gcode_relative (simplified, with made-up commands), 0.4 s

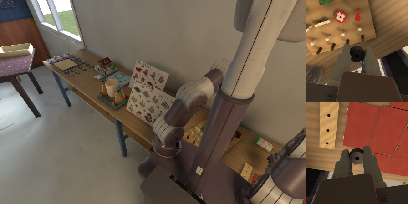R 418 -253 166, 1 0 -100, 38 -92 0, 22. L 439 45 249, 0 -1 -100, -67 -74 0, 22. Base. Camera -288 -32 993, 57 50 -65, 66 -75 0

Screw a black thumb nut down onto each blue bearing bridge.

T1 G91 G1 X-11.4 Y0.4 Z13.3 A0.0 B0.0 C0.4 S0.2
T2 G91 G1 X-3.6 Y10.5 Z14.2 A0.3 B-0.2 C4.0 S0.3
